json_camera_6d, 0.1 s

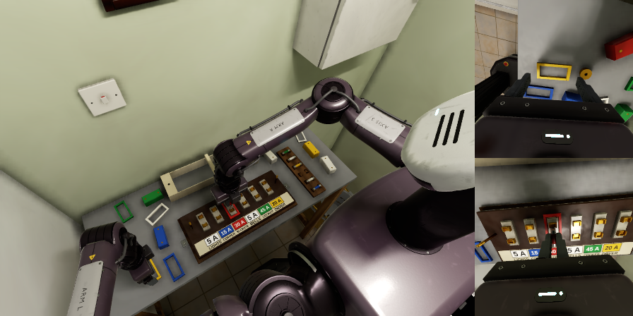R -27 152 863, -2 56 83, 85 -42 31, 9. L -284 340 769, -2 57 82, -62 -65 44, 93. Base. Camera 1734, 2 -57 -82
{"right": {"position": [-0.027, 0.152, 0.863], "rotation": [-0.519, -0.710, 0.475, 0.855, -0.420, 0.305], "gripper": 0.009}, "left": {"position": [-0.284, 0.340, 0.769], "rotation": [-0.787, 0.499, -0.363, -0.617, -0.654, 0.438], "gripper": 0.093}, "base": [0.000, 0.000, 0.000]}

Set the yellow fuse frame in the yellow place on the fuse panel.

{"right": {"position": [-0.026, 0.154, 0.866], "rotation": [-0.511, -0.709, 0.486, 0.859, -0.413, 0.302], "gripper": 0.000}, "left": {"position": [-0.285, 0.345, 0.776], "rotation": [-0.786, 0.500, -0.363, -0.617, -0.654, 0.438], "gripper": 0.094}, "base": [0.000, 0.000, 0.000]}
